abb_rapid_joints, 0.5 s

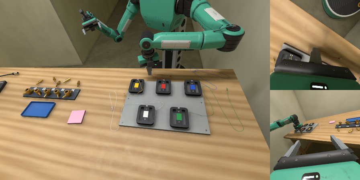R joints 25 27 8 114 -86 79 -26, 574 -229 184, 39 91 -16, 90 -41 -14, 110. L joints 83 56 -82 109 -93 93 110, 552 287 39, -1 0 -100, -84 55 1, 0. Torso joints 498. Camera 1005 723 586, -40 -55 -74, -71 70 -13
T_ROB_R: MoveAbsJ [25.3,26.7,8.3,114.1,-86.3,79.2,-26.4], vmax, fine, tool0;
T_ROB_R: g_MoveTo 110.0;
T_ROB_L: MoveAbsJ [82.7,55.5,-82.0,108.9,-93.3,93.5,109.6], vmax, fine, tool0;
T_ROB_L: g_MoveTo 0.0;
Set_torso [498.4];

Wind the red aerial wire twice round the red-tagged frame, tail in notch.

T_ROB_R: MoveAbsJ [25.3,26.7,8.4,114.0,-86.3,79.2,-26.5], vmax, fine, tool0;
T_ROB_L: MoveAbsJ [82.6,54.4,-81.8,106.6,-93.6,93.4,112.8], vmax, fine, tool0;
T_ROB_L: g_MoveTo 1.2;
